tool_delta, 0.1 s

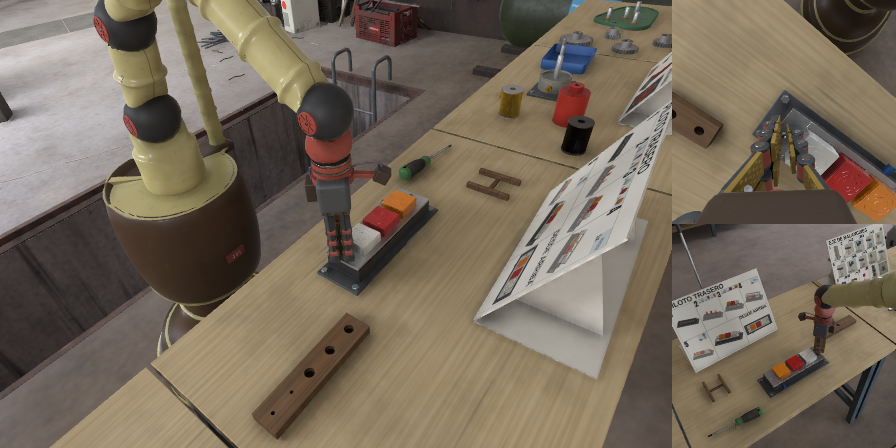R -37 564 585, 1 100 0, 1 0 100, 8. Base. Camera 628, -5 65 76, 100 8 0

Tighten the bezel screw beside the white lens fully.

R498501501500500530492 B500500500
